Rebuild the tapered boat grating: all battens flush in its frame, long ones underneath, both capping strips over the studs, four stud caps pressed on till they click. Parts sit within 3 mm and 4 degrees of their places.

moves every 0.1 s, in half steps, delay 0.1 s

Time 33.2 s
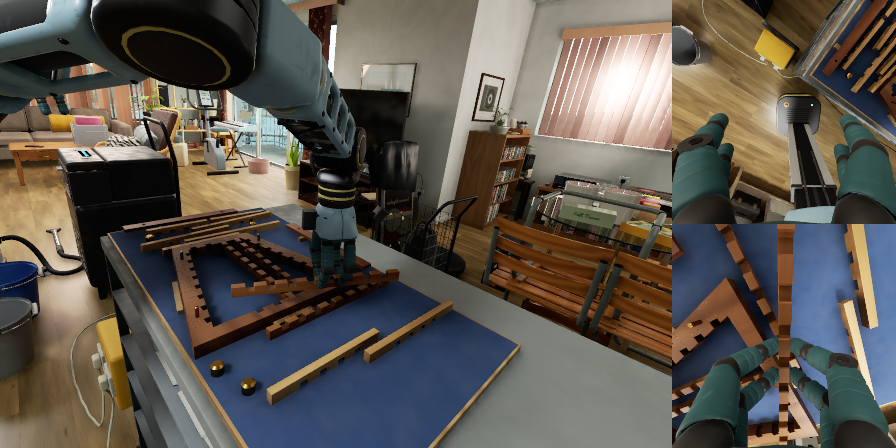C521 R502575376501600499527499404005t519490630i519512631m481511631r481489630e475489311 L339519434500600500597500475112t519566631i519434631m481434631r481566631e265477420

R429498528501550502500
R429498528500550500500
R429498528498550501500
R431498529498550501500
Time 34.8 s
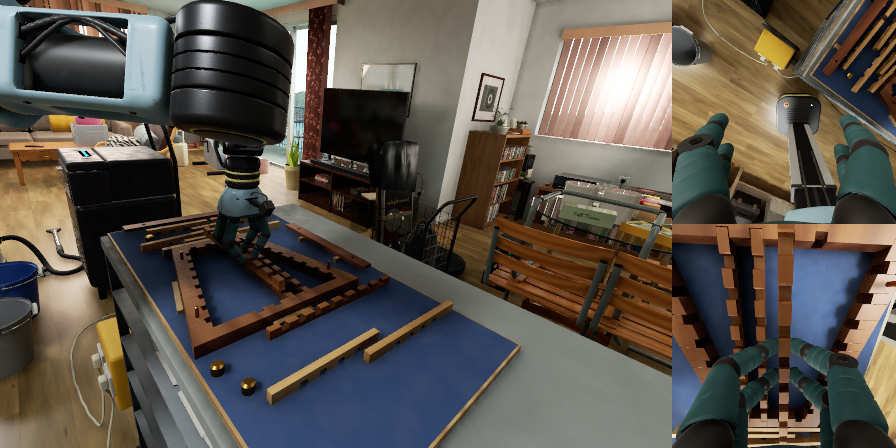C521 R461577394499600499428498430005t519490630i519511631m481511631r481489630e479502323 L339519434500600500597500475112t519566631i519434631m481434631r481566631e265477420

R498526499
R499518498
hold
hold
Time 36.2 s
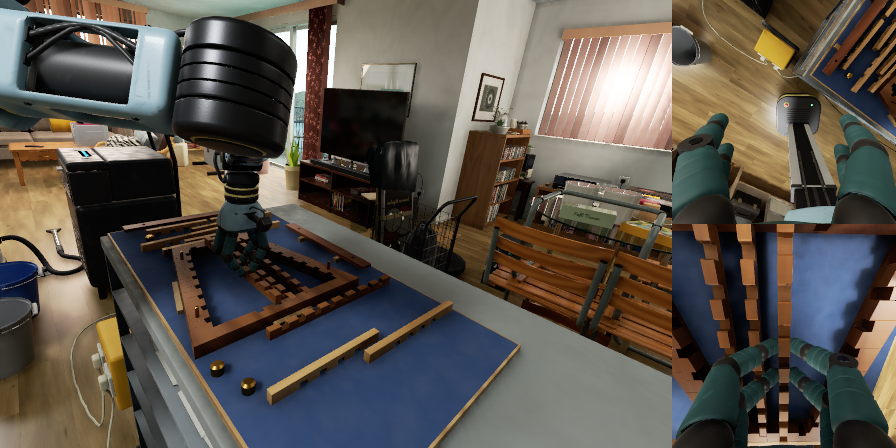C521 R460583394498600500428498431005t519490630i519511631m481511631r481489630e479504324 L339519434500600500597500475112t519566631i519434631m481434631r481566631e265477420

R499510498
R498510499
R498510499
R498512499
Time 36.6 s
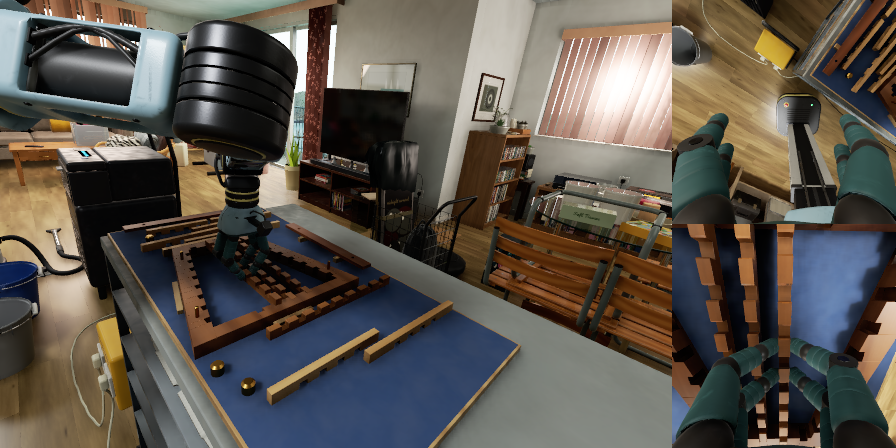C521 R460584394498600500428498431005t519490630i519511631m481511631r481489630e479504324 L339519434500600500597500475112t519566631i519434631m481434631r481566631e265477420

R498512499
R498512499
R498508499
hold
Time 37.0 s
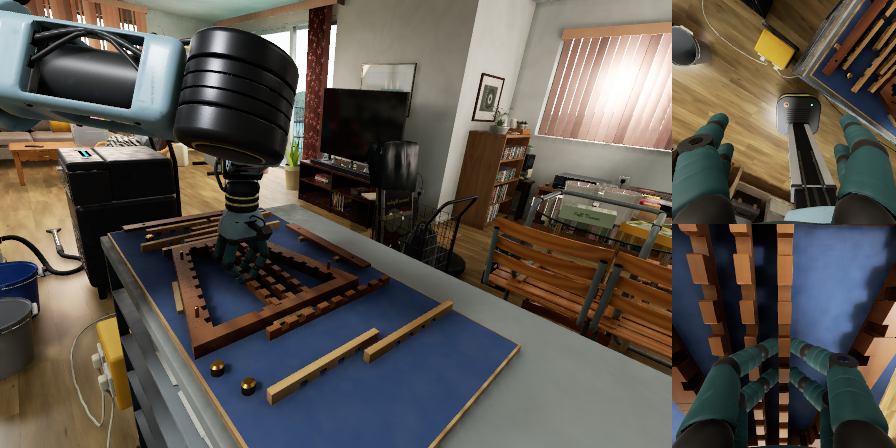C521 R460587394498600500428498431005t519490630i519511631m481511631r481489630e479505325 L339519434500600500597500475112t519566631i519434631m481434631r481566631e265477420

hold
Rt500513495i500478489m500478489r500521489
Rt500504498i500492497m500492497r500508497
Rt500499500i500501500m500501500r500499500
R499500498t500497500i500503500m500503500r500497500
R499498498t500497500i500503500m500503500r500497500
R499496498
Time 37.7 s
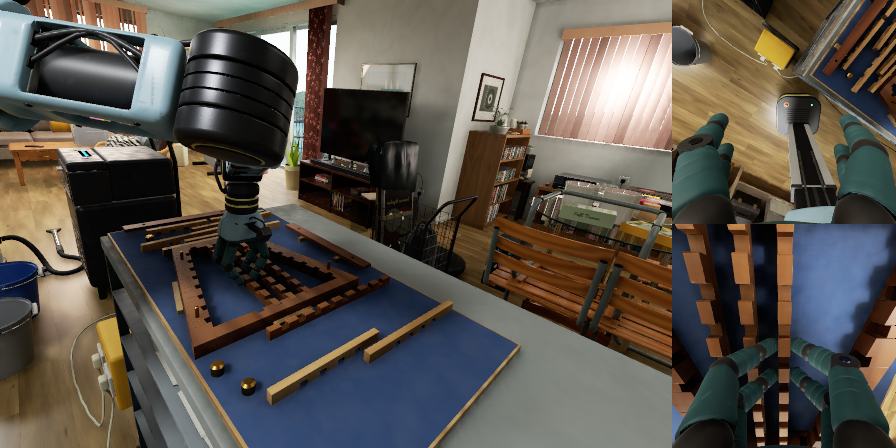C521 R460587394498600500428498431011t519487631i519514631m481513631r481486631e479506325 L339519434500600500597500475112t519566631i519434631m481434631r481566631e265477420

R498486499
R498476499m500502500
R499462498t500499500
R501452498500496500500r500499500
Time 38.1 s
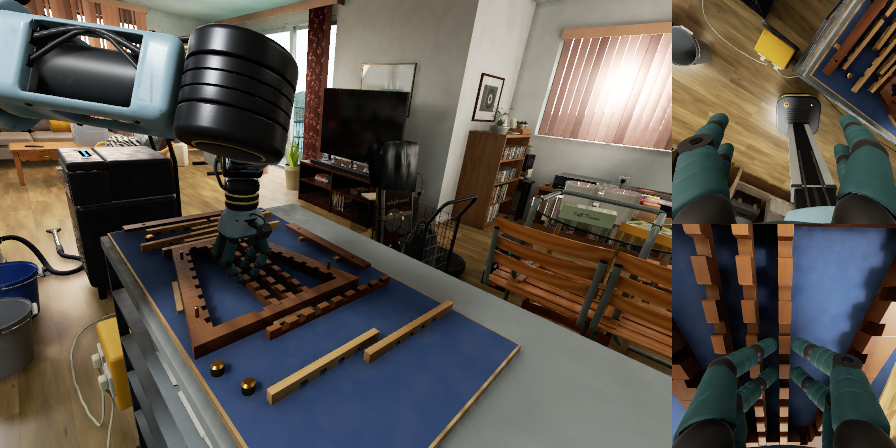C521 R460584394498600500428499431014t519485631i519515631m481516631r481485631e479504324 L339519434500600500597500475112t519566631i519434631m481434631r481566631e265477420

R513450494501488498500
R525454491503478497500i500501500
R538468487505466495500
R546482485507458494500
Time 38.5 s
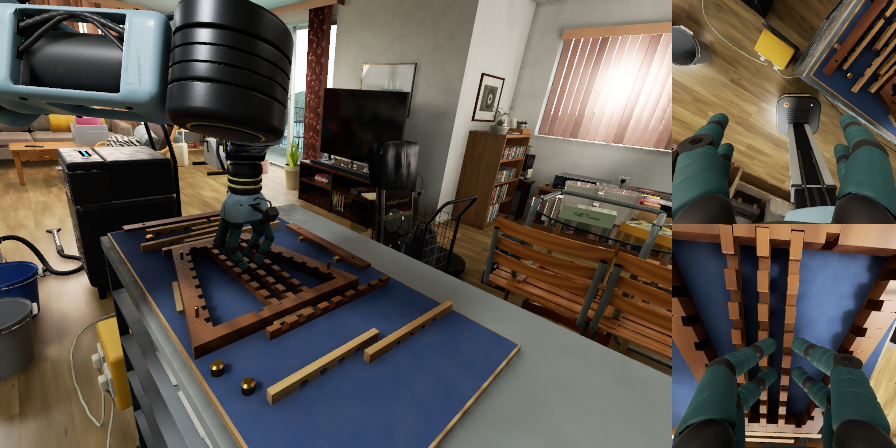C521 R463577394499600501434500425015t519485631i519516631m481516631r481484631e479500322 L339519434500600500597500475112t519566631i519434631m481434631r481566631e265477420

R552492486507452494500
R553496483507452494500
R553498483509452495500
R553498483509452495500e490478472
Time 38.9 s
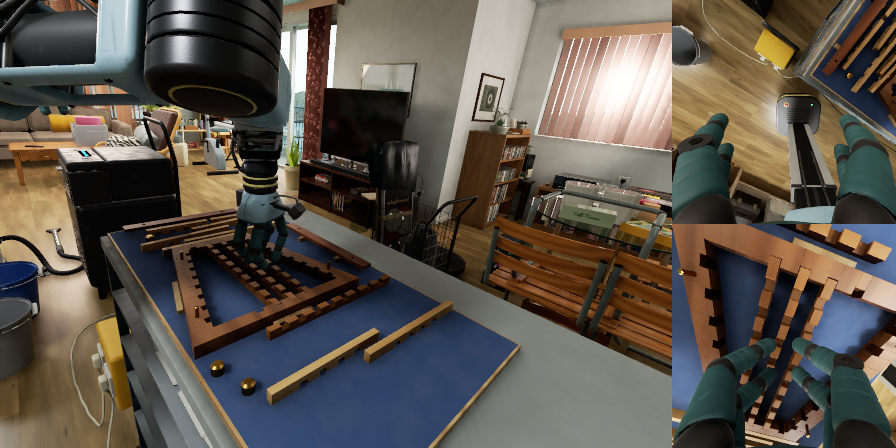C521 R473576391501600506459506409015t519484631i519516631m481516631r481484631e477493317 L339519434500600500597500475112t519566631i519434631m481434631r481566631e265477420

R553498483509452495500e490480478
R554498485509452495500e491482482
R555498483510452497500e491484482
R556498485512450497500
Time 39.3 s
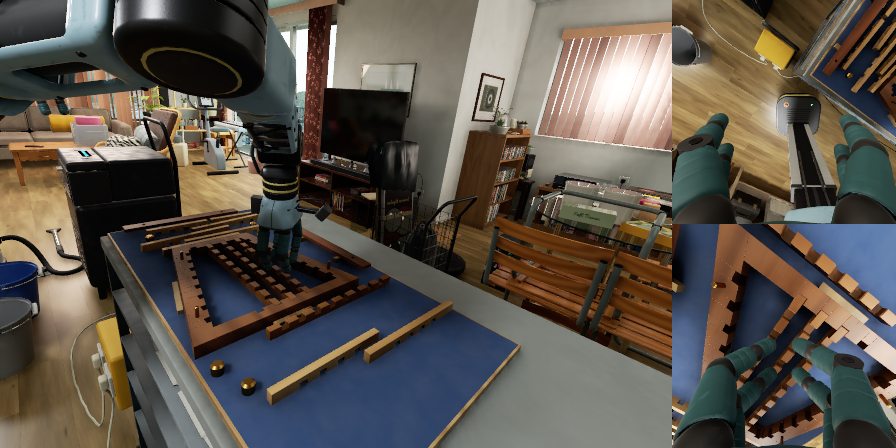C521 R482576389500599511486511402015t519484631i519516631m481516631r481484631e476490313 L339519434500600500597500475112t519566631i519434631m481434631r481566631e265477420

R556498485512450499500
R554498485510452499500
R553498483510452499500
R554498485510452499500
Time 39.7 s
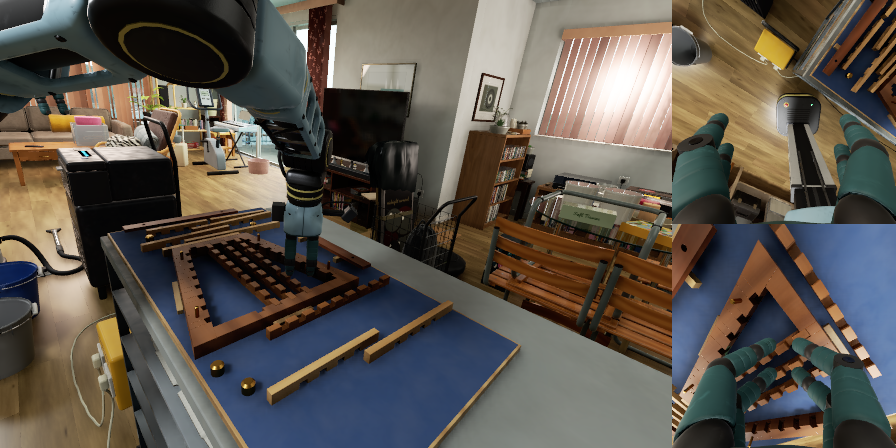C521 R492576387496598517515517403016t519484631i519516631m481516631r481484631e475489311 L339519434500600500597500475112t519566631i519434631m481434631r481566631e265477420

R556498485511452501500
R556498485511452501500
R556498485511450501500
R554498485509450502500
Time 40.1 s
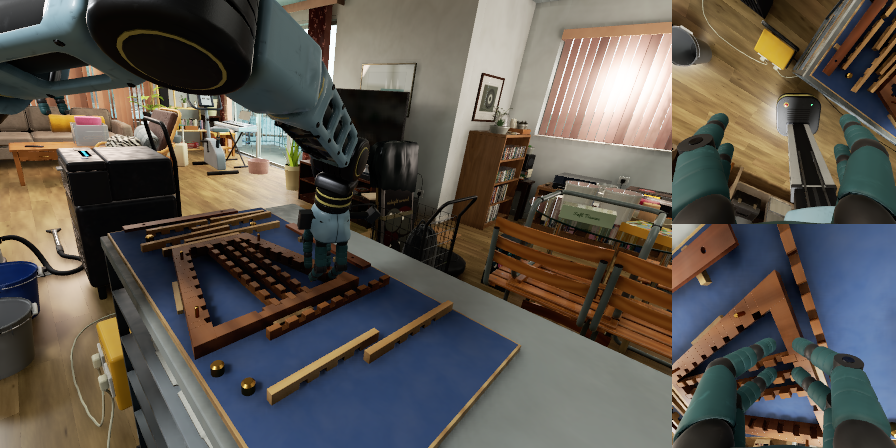C521 R500576385490597521537523410016t519484631i519516631m481516631r481484631e475490311 L339519434500600500597500475112t519566631i519434631m481434631r481566631e265477420

R552498484509452504500
R546500487507456504500
R537502490507466502500
R523504492504478501500
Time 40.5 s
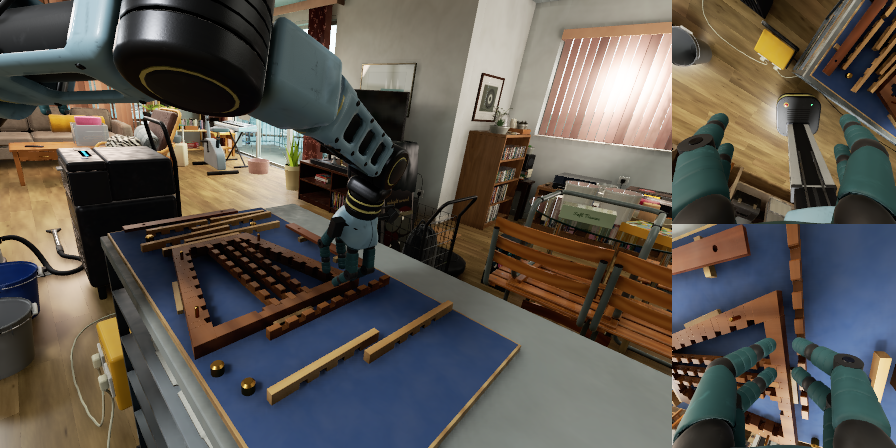C521 R510576383481596522561529426015t519484631i519516631m481516631r481484631e477495314 L339519434500600500597500475112t519566631i519434631m481434631r481566631e265477419

R511502495
hold
hold
hold
R498506499
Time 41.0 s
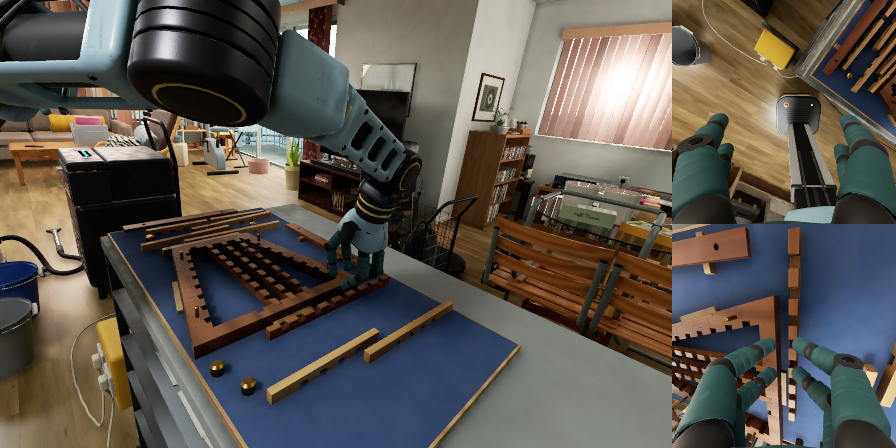C521 R512576382480596522564530429015t519484631i519516631m481516631r481484631e477496315 L339519434500600500597500475112t519566631i519434631m481434631r481566631e265477419

R498516499
R498528499
R498538499500498500500
R498544499
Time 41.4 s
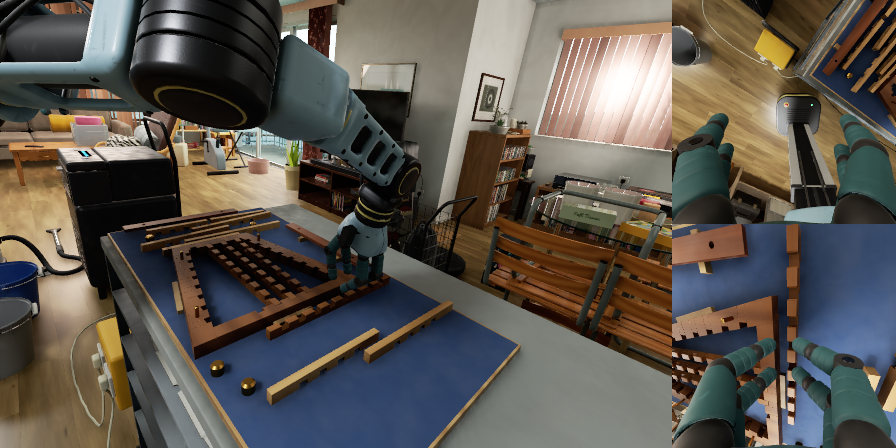C521 R512580382480596522564529429015t519484631i519516631m481516631r481484631e478497316 L339519434500600500597500475112t519566631i519434631m481434631r481566631e265477419

R498546499
R498538499
R497528497
R498516499
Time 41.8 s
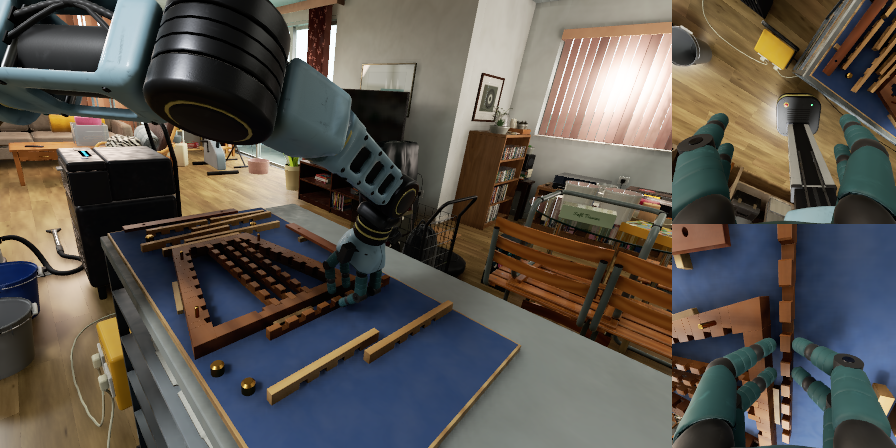C521 R512586382479595521565530430015t519484631i519516631m481516631r481484631e478499318 L339519434500600500597500475112t519566631i519434631m481434631r481566631e265477419

hold
hold
hold
hold
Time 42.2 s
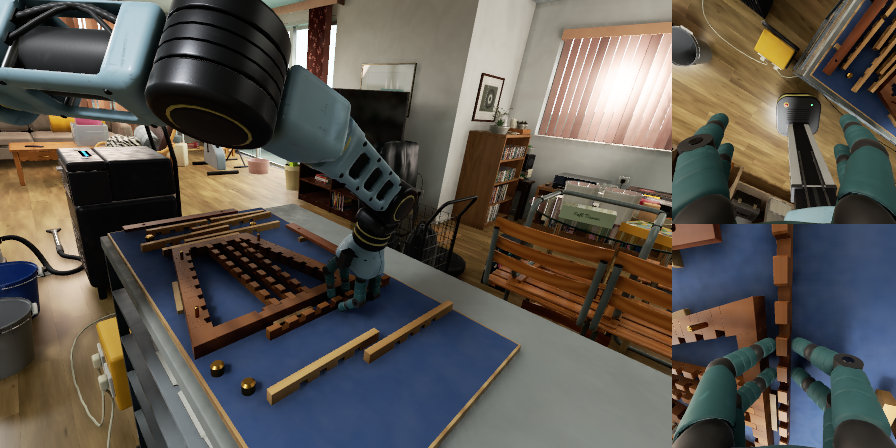C521 R512588382480596522565529430015t519484631i519515631m481515631r481484631e478500319 L339519434500600500597500475112t519566631i519434631m481434631r481566631e265477420

Rt500504500i500496500m500496500r500504500
hold
Rt500504500m500496500r500504500
Rt500499500i500501500m500501500r500502500
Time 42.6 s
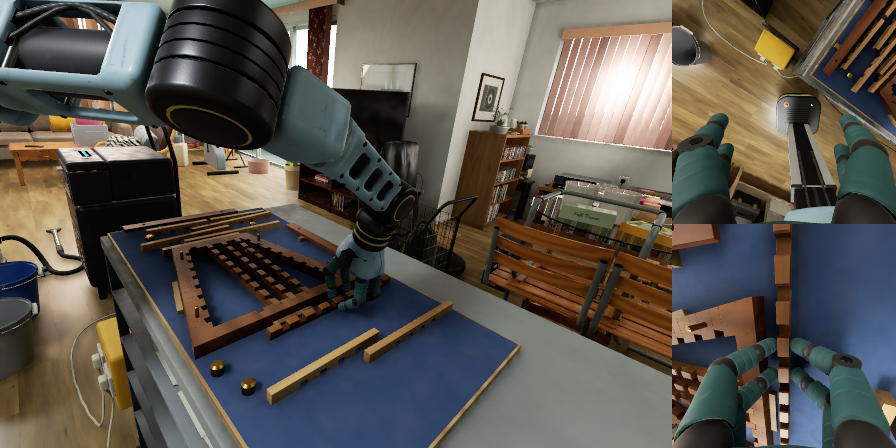C521 R512588382480596521565529430010t519487631i519513631m481513631r481486631e478500319 L339519434500600500597500475112t519566631i519434631m481434631r481566631e265477420

Rt500504498i500493497m500493497r500507497
Rt500510496i500485494m500485494r500514494
Rt500513494i500479490m500479490r500520490
Ri500481491m500481491
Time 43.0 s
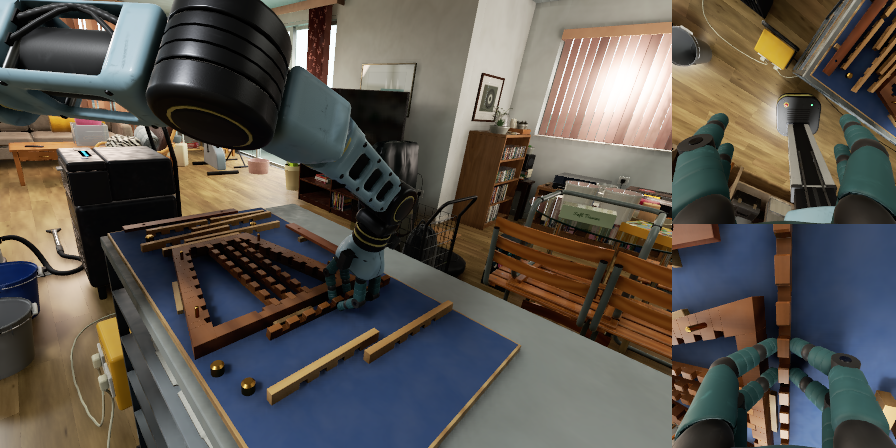C521 R512588382480596521565529430008t519488630i519512630m481512630r481488630e478500319 L339519434500600500597500475112t519566631i519434631m481434631r481566631e265477420

R498494499
R498484499r500518491
R498468499
R498450499500502500500
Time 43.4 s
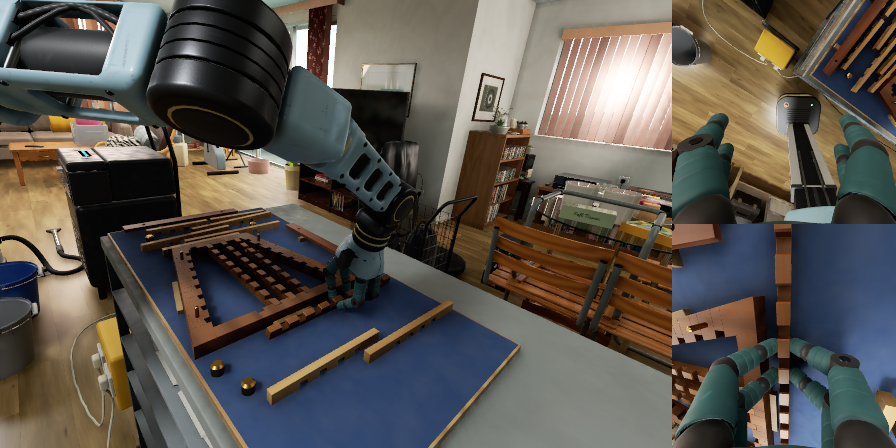C521 R512587382480596521565529430006t519489630i519512630m481511630r481489630e478499318 L339519434500600500597500475112t519566631i519434631m481434631r481566631e265477419

R489440499499508498500
R477438500498516499500
R459448503497526497500
R447464504495536497500
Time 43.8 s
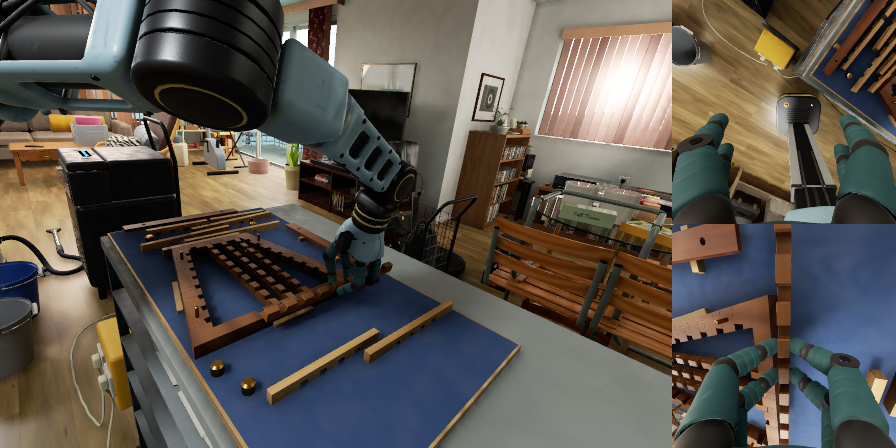C521 R511579382482596522562529427006t519489630i519512630m481511630r481489630e477495315 L339519434500600500597500475112t519566631i519434631m481434631r481566631e265477419

R438478507495544497500e483468469
R433488506493548498500
R433494506493550498500
R431498507493550498500
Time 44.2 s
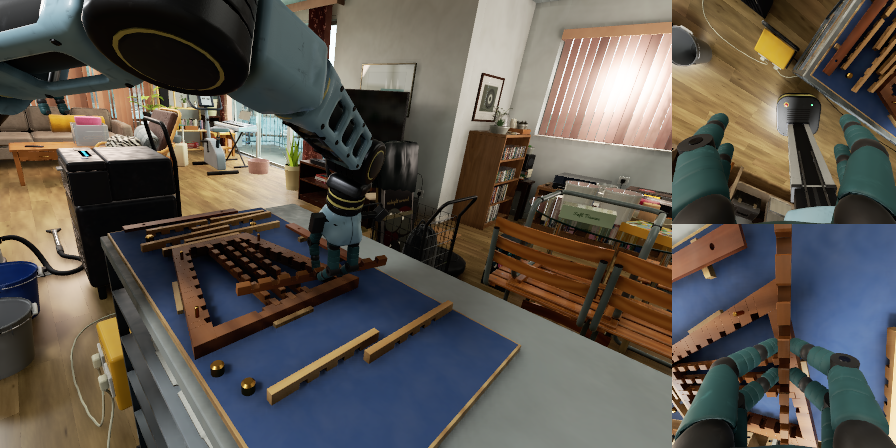C521 R502575383489597522544525414006t519489630i519512630m481511630r481489630e474489310 L339519434500600500597500475112t519566631i519434631m481434631r481566631e265477420

R431498507494550500500
R431498507492550500500
R431498507492550500500
R433498506492550500500
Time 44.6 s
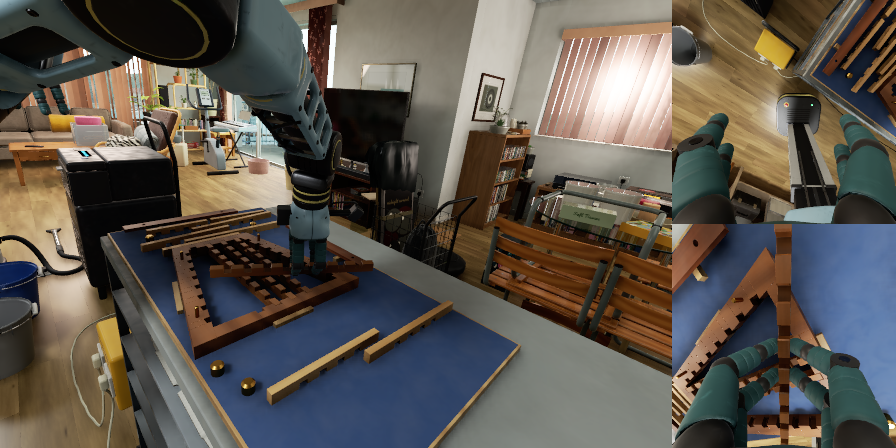C521 R489575385498598519514520403006t519489630i519512630m481511630r481489630e473484309 L339519434500600500597500475112t519566631i519434631m481434631r481566631e265477420

R433498506492550500500
R433498506492550502500
R434498508492550502500
R434498508492550502500
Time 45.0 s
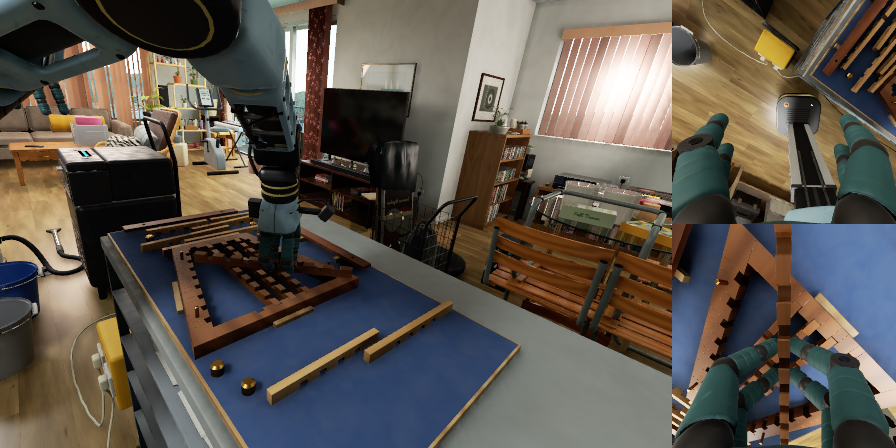C521 R480575386502599515489515402006t519489630i519512630m481511630r481489630e473484310 L339519434500600500597500475112t519566631i519434631m481434631r481566631e265477420

R434498508492550502500
R433498506493550504500
R433500506493550504500
R433498506493548504500
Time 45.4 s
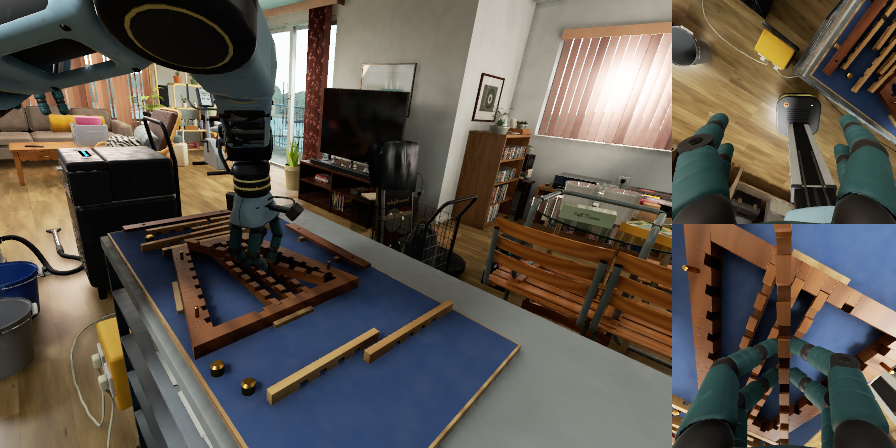C521 R469574387505599510461511409006t519489630i519512630m481511630r481489630e475487313 L339519434500600500597500475112t519566631i519434631m481434631r481566631e265477420

R436498507493548506500
R441500506495546505500
R452504505495538505500
R467512501497524503500
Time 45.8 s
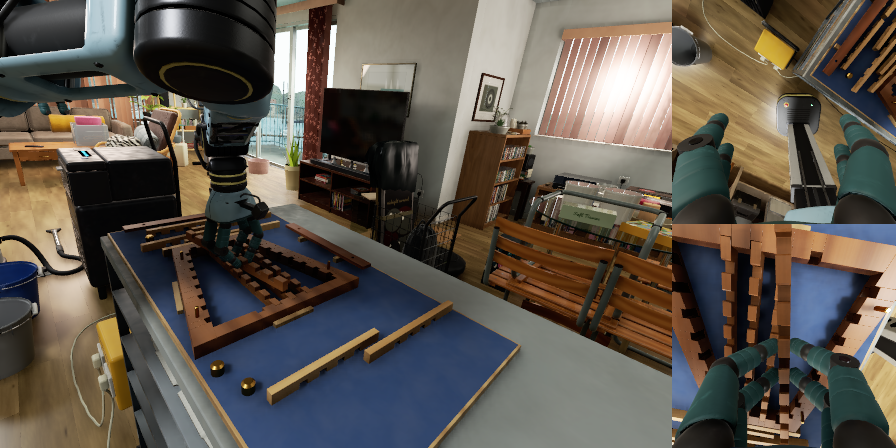C521 R458574388504600505437506423006t519489630i519512630m481511630r481489630e477492317 L339519434500600500597500475112t519566631i519434631m481434631r481566631e265477420

R479520500499512502500
R489528499
R496530499
R498526499
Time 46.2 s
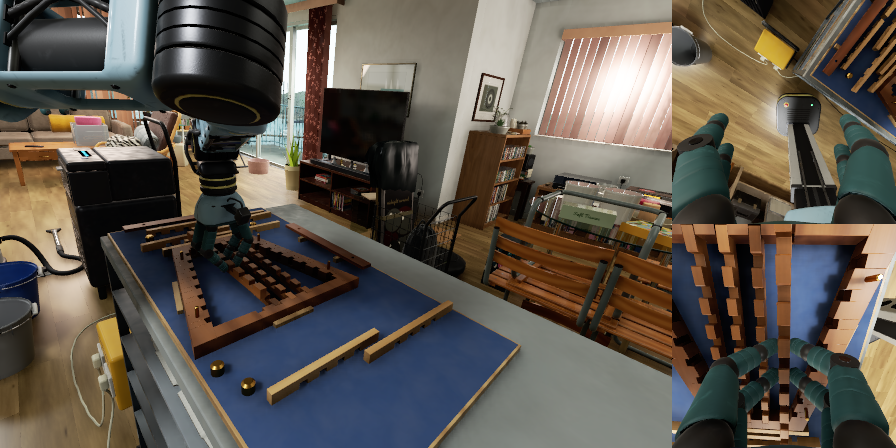C521 R454578388503600503429504430006t519489630i519512630m481511630r481489630e478497320 L339519434500600500597500475112t519566631i519434631m481434631r481566631e265477420

R499518498
hold
hold
R498500499
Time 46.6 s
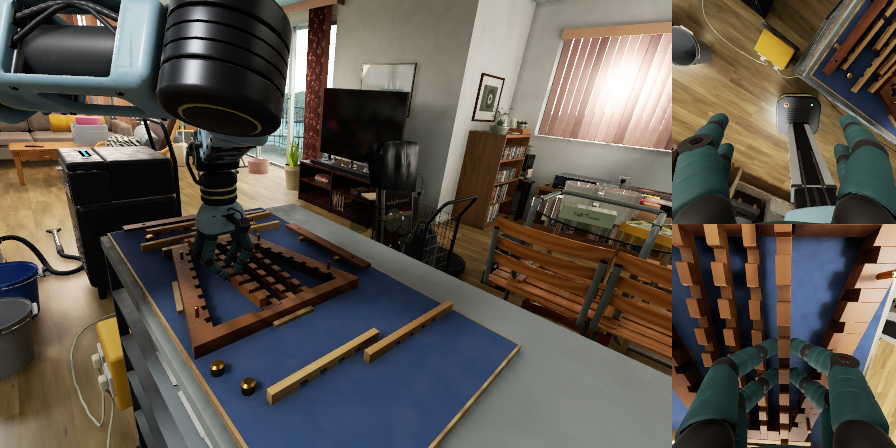C521 R454581388503600503429504430006t519489630i519512630m481511630r481489630e479498320 L339519434500600500597500475112t519566631i519434631m481434631r481566631e265477420

hold
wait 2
R498500499502504499500t500510496m500481490
R498504499
R498504499502504499500
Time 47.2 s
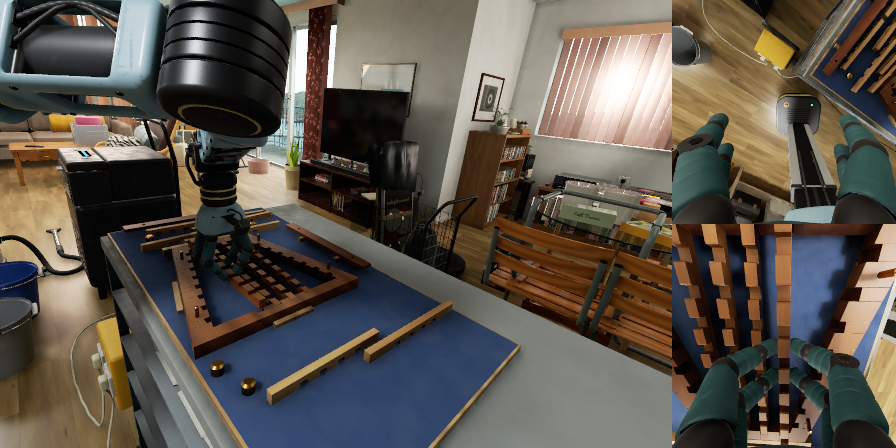C521 R454582388503600504428505431006t519489630i519512630m481511630r481489630e479498320 L339519434500600500597500475112t519566631i519434631m481434631r481566631e265477420

R499504498
R499504498
R499506498
R498508499
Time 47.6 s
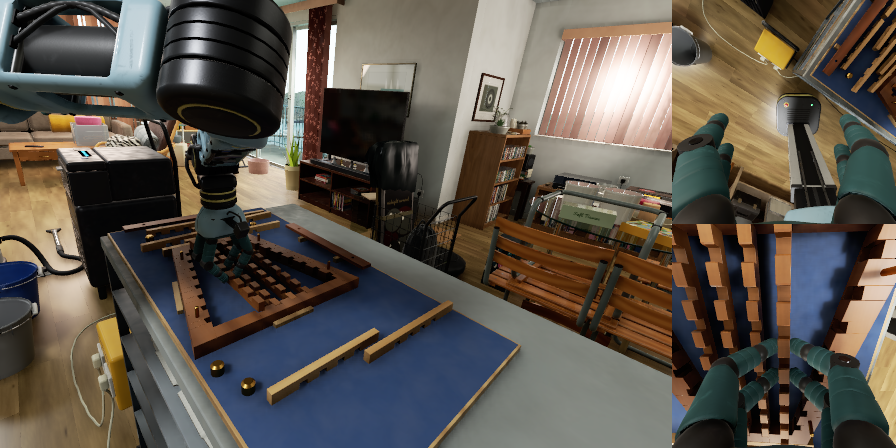C521 R454583388503600504427505432006t519489630i519512630m481511630r481489630e479499320 L339519434500600500597500475112t519566631i519434631m481434631r481566631e265477420

R498510499
R498512499
R498512499
R498512499
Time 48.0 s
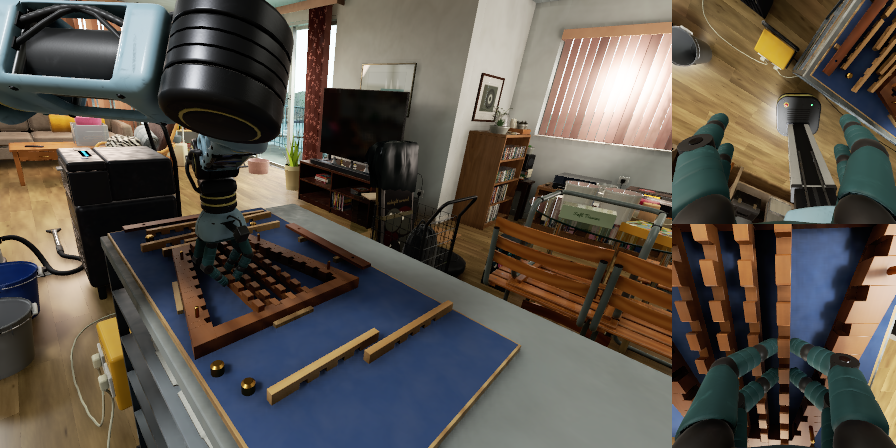C521 R454585388503600504427505432006t519489630i519512630m481511630r481489630e479500321 L339519434500600500597500475112t519566631i519434631m481434631r481566631e265477420

R498512499
R499510498
R499510498
hold
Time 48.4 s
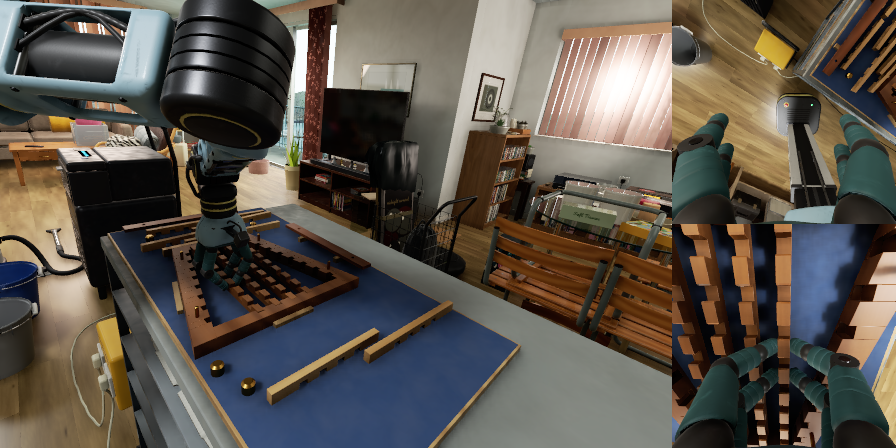C521 R454587388503600504427505432006t519489630i519512630m481511630r481489630e479501321 L339519434500600500597500475112t519566631i519434631m481434631r481566631e265477420

R498504499
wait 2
R498500499t500508497i500485493m500485493r500514494
Rt500503499i500495498m500495498r500505498
Rt500499500i500501500m500501500r500499500
Rt500498500i500502500m500502500r500498500
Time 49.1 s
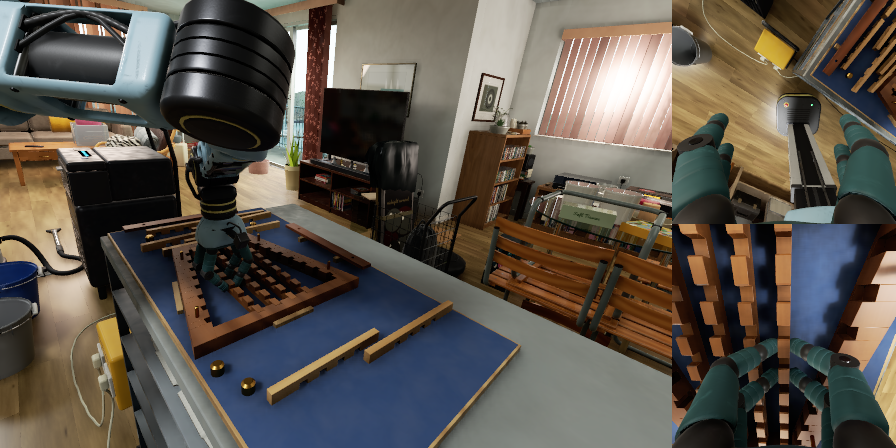C521 R454587388503600504427505432009t519488630i519513630m481513630r481487630e479501322 L339519434500600500597500475112t519566631i519434631m481434631r481566631e265477420

R498498499
R498496499
R499486498
R499476498
R499462498
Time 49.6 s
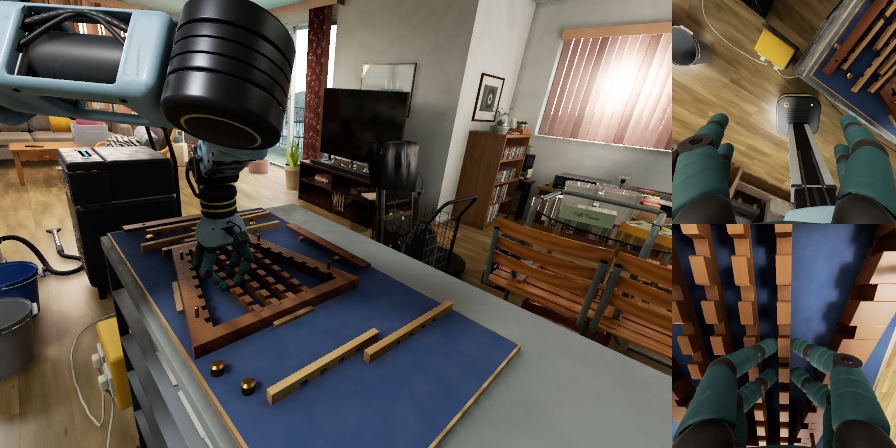C521 R454586388503600504427505432011t519487630i519514630m481514630r481486630e479500321 L339519434500600500597500475112t519566631i519434631m481434631r481566631e265477420

R503452495500496500500
R513448486500486500500t500499500i500501500m500501500r500499500
R528452474498476501500t500498501m500502501r500498501e486450464
R542466464498466501500t500498501i500502501
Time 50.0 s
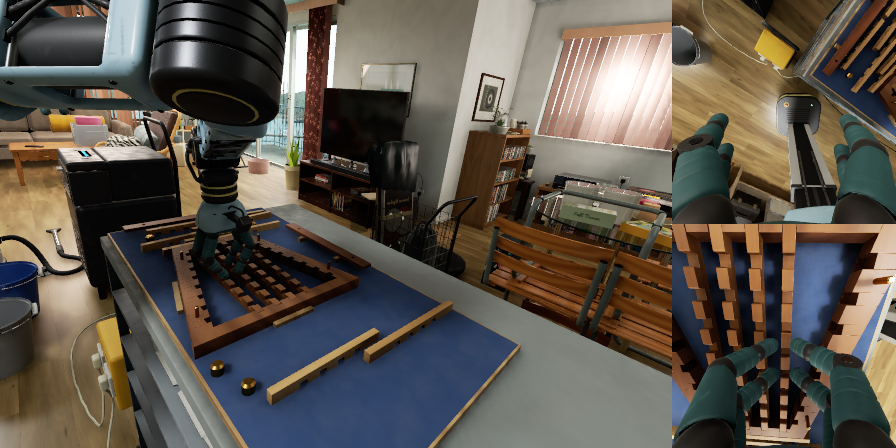C521 R456578387503600504432505427012t519486630i519515630m481514630r481486630e477493317 L339519434500600500597500475112t519566631i519434631m481434631r481566631e265477420

R550480457498458501500t500498501r500498501
R555492452498454501500m500501500
R557496451498452501500i500501500m500501500
R559498451498452501500r500499500
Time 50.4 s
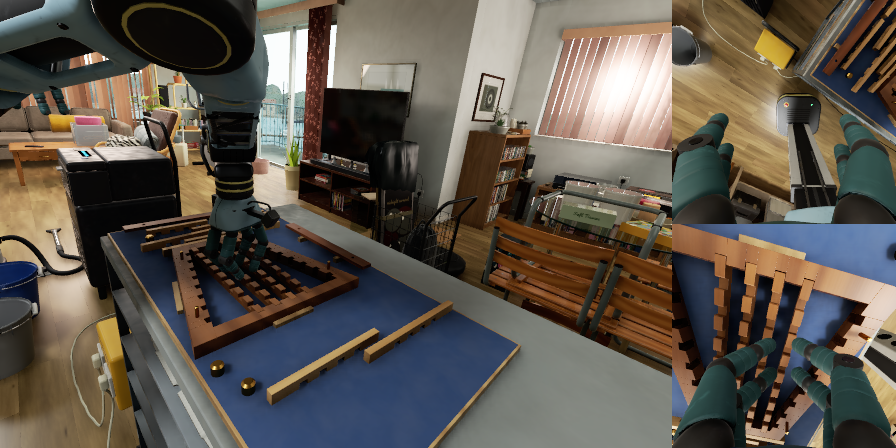C521 R464576380501600504449504414015t519484631i519516631m481516631r481484631e475486312 L339519434500600500597500475112t519566631i519434631m481434631r481566631e265477420

R559498451498450501500
R559498451500450500500
R557496451499450498500
R559498451498452499500
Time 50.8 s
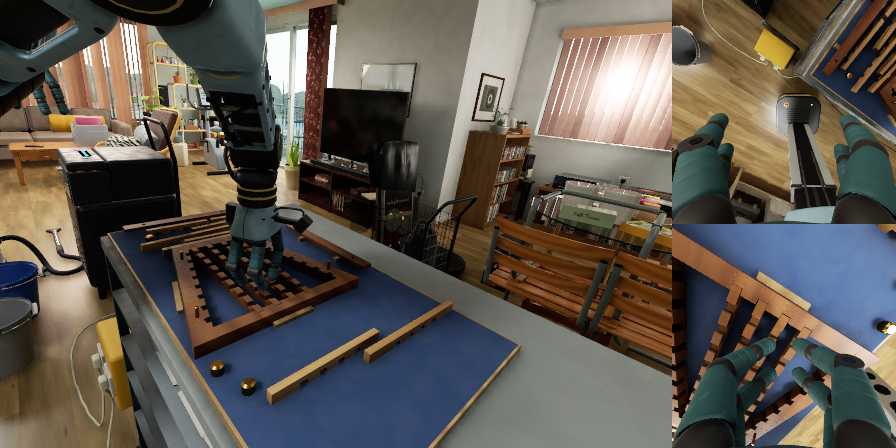C521 R475576371500600503479503402016t519484631i519516631m481516631r481484631e469478306 L339519434500600500597500475112t519566631i519434631m481434631r481566631e265477420

R557498451498452499500
R559498451498452499500
R557498451499450498500e486496481
R557498451498450499500e488500480
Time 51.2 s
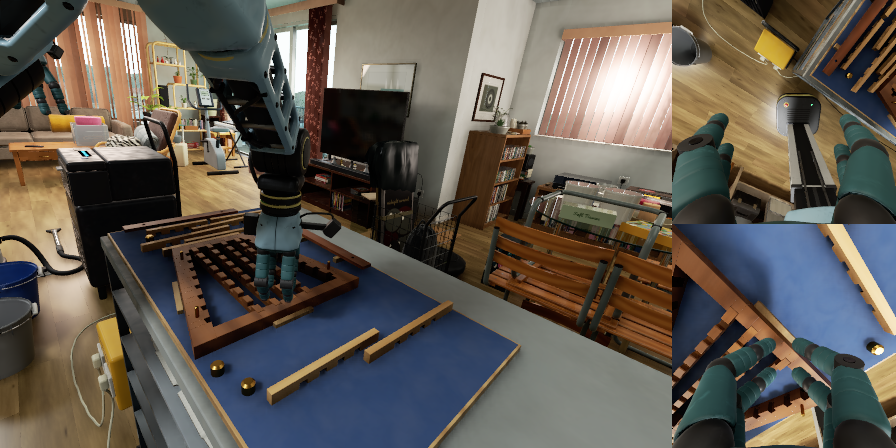C521 R484576364499600502504502400016t519484631i519516631m481516631r481483631e467476304 L339519434500600500597500475112t519566631i519434631m481434631r481566631e265477420

R557498451498450499500
R556498449498450499500
R557498451499452498500
R557498451499452498500
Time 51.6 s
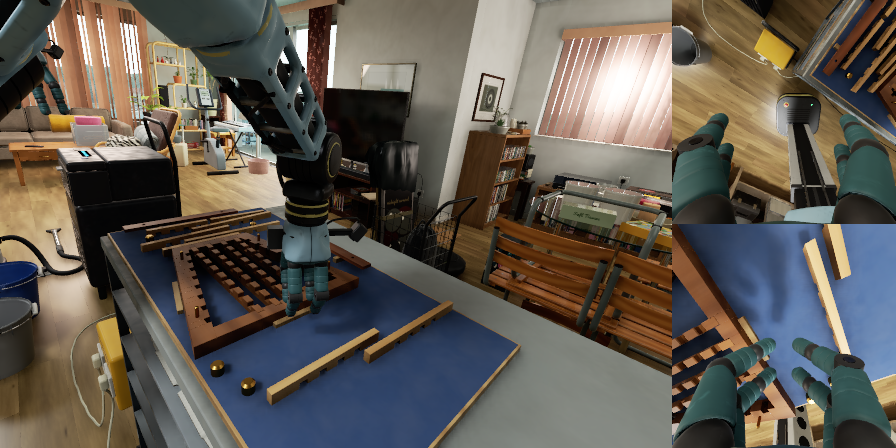C521 R494575356499600501532501405016t519484631i519516631m481516631r481483631e466476301 L339519434500600500597500475112t519566631i519434631m481434631r481566631e265477420

R557498451499452498500
R553498452499452498500
R548498458498456499500
R537502467498468499500
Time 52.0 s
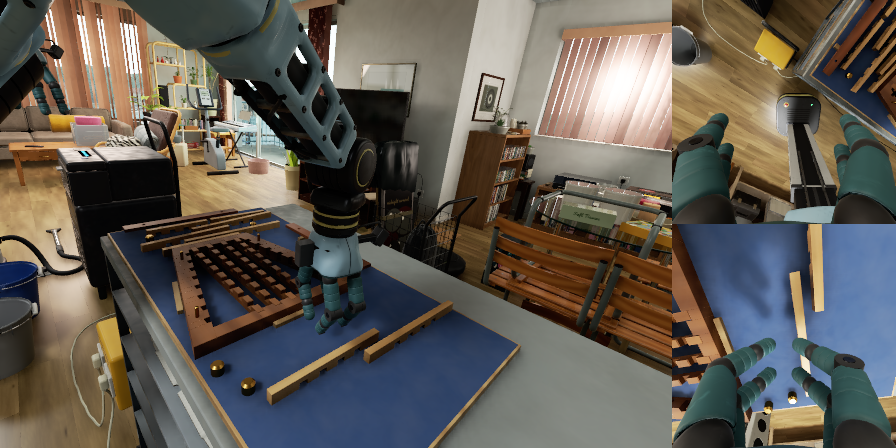C521 R505575348499600501559501420016t519484631i519516631m481516631r481483631e465477299 L339519434500600500597500475112t519566631i519434631m481434631r481566631e265477420

R523504479499480498500
R509504489499490498500
hold
hold
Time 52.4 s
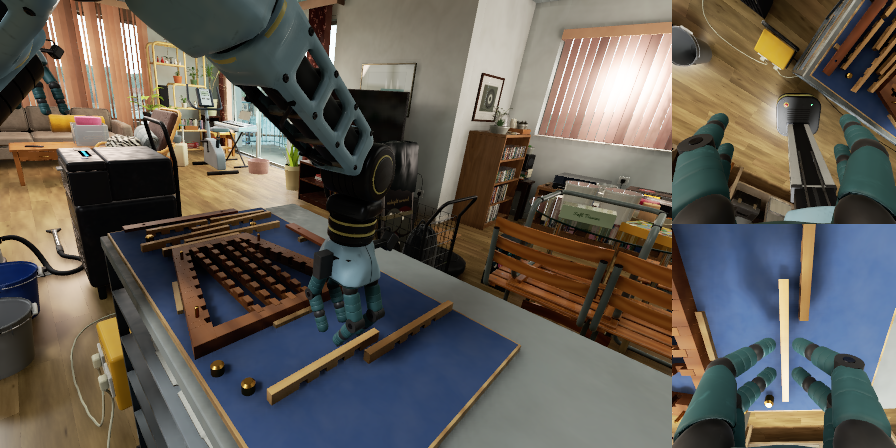C521 R508576345500600500566500425016t519484631i519516631m481516631r481483631e465478299 L339519434500600500597500475112t519566631i519434631m481434631r481566631e265477420

hold
R499504498
R499514498
R500526500
R498536501
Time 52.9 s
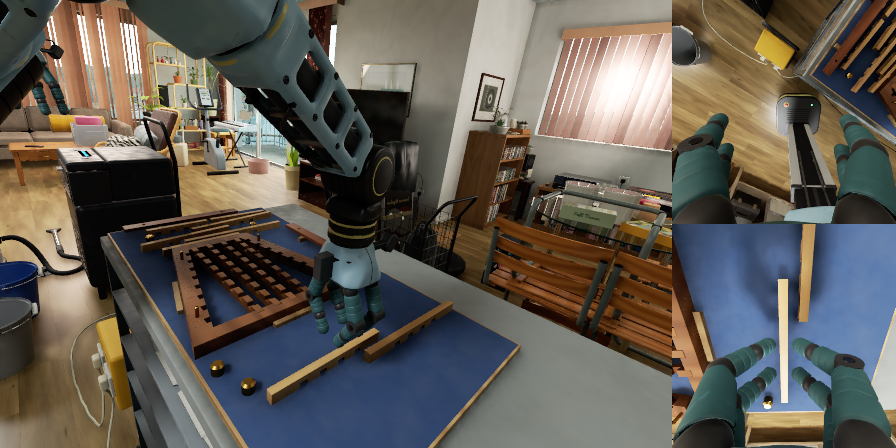C521 R509577345500600500567500425016t519484631i519516631m481516631r481483631e466479299 L339519434500600500597500475112t519566631i519434631m481434631r481566631e265477420

R498542501
R498542499
R498536499
R497528497
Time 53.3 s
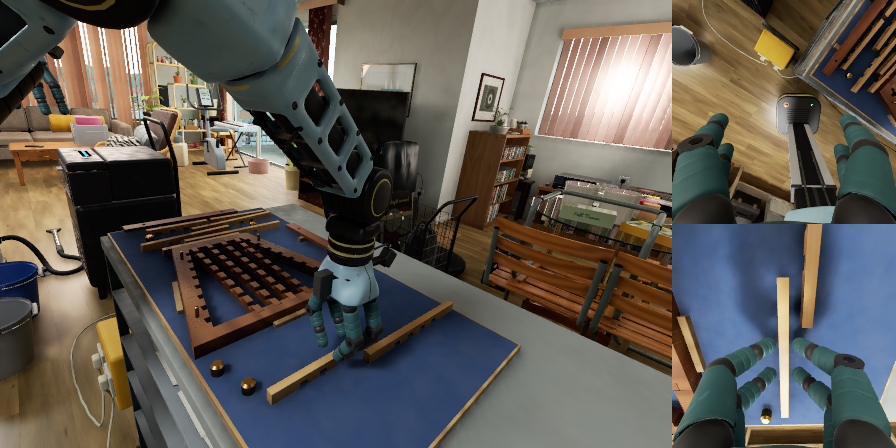C521 R509585345500600500567500425016t519484631i519516631m481516631r481483631e469482302 L339519434500600500597500475112t519566631i519434631m481434631r481566631e265477420

R498516499
hold
hold
hold
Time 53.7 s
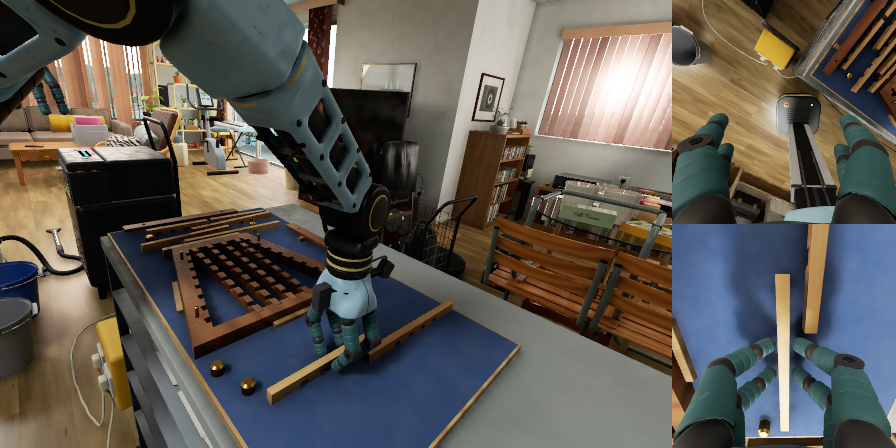C521 R509588345500600500567500425016t519484631i519516631m481516631r481483631e469483303 L339519434500600500597500475112t519566631i519434631m481434631r481566631e265477420

Rt500505500i500495500m500495500r500505500
hold
Rt500505500m500495500r500505500
Rt500500499i500500501r500505500
Rt500505498i500493497m500493497r500507497
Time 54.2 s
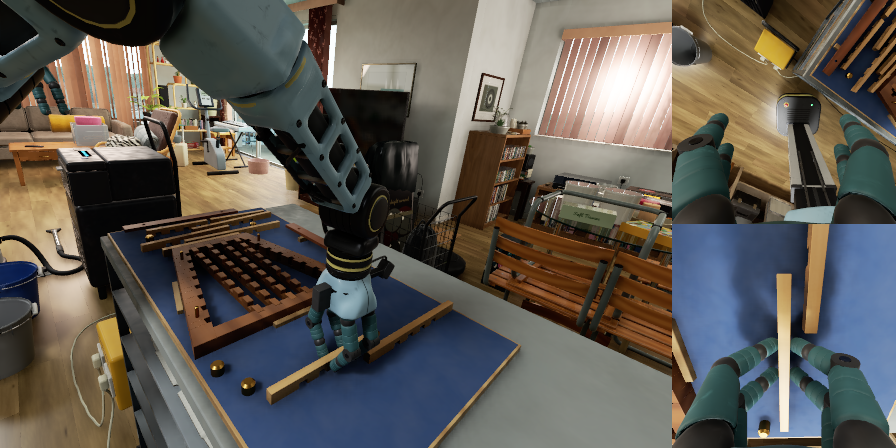C521 R509588345500600500567500425009t519488631i519513631m481513631r481487631e469483303 L339519434500600500597500475112t519566631i519434631m481434631r481566631e265477420

Rt500512495i500482492m500483492r500517492
Rt500518492i500473485m500473485r500526485
Rt500518491i500472484m500472484r500527484
R498492499
